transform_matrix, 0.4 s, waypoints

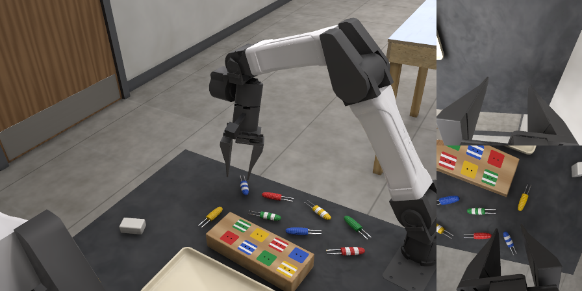R 430 -212 885, -6 34 -94, 84 52 13, 42. L 399 296 927, -1 -1 -100, 4 100 -1, 75. Camera -48 345 1449, 57 -60 -55, -76 -65 -8
right matrix: -0.537 0.841 -0.062 0.430 0.781 0.524 0.339 -0.212 0.318 0.134 -0.939 0.885; gripper: 0.042
left matrix: -0.999 0.038 -0.010 0.399 0.038 0.999 -0.005 0.296 0.010 -0.005 -1.000 0.927; gripper: 0.075

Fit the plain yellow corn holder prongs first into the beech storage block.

right matrix: -0.123 0.992 -0.004 0.444 0.875 0.110 0.472 -0.175 0.469 0.054 -0.881 0.866
